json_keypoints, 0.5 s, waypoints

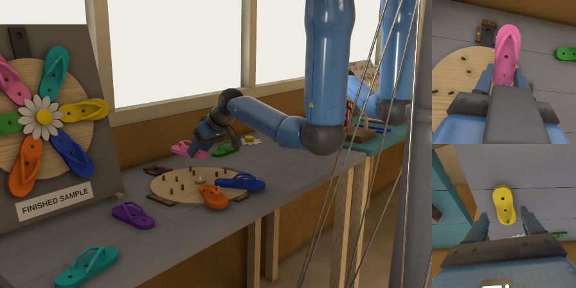R 372 -369 67, 34 6 -94, -18 98 0, 69. L 517 160 88, 64 -3 -77, -4 -100 1, 46. Base. Camera -380 1078 461, 64 -72 -27, -75 -67 -1
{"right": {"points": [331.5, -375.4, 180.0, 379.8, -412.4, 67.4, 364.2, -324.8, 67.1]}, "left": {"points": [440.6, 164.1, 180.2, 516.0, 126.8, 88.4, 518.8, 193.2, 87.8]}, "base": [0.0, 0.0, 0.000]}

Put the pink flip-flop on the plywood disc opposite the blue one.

{"right": {"points": [331.7, -375.4, 180.3, 379.9, -412.4, 67.7, 364.3, -324.8, 67.4]}, "left": {"points": [453.2, 215.0, 157.8, 535.6, 224.7, 65.7, 505.8, 279.2, 65.7]}, "base": [-0.5, 0.5, -0.001]}
